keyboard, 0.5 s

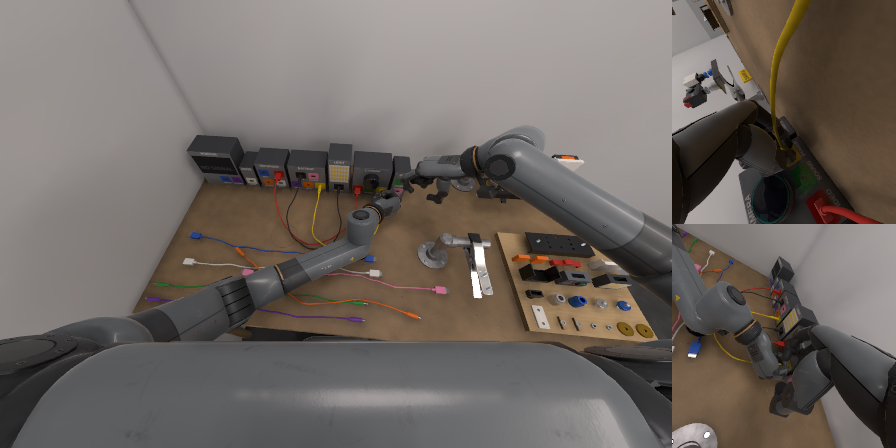R 220 458 380, -7 100 1, -81 -6 58, 19, tips 17 21 108, 26 71 109, 6 43 74, -13 40 67. L 152 584 481, -6 31 95, -99 -16 -1, 0, tips 21 -37 122, 24 -55 122, 6 -48 119, -12 -33 68. Base. Head 0 58. Camera 1440, 0 85 53, 100 0 0

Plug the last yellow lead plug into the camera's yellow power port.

L> w5 thumb 1 0 0
